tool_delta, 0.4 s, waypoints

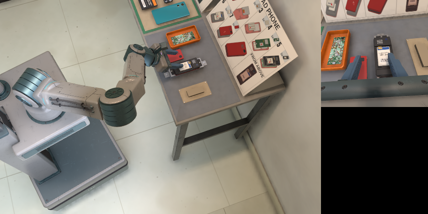R 87 1330 718, 76 60 26, 33 -1 -94, 56. Base. Camera 1397, 1 93 36, 100 -1 0

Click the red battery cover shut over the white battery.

R472452461500500500504 B500500500
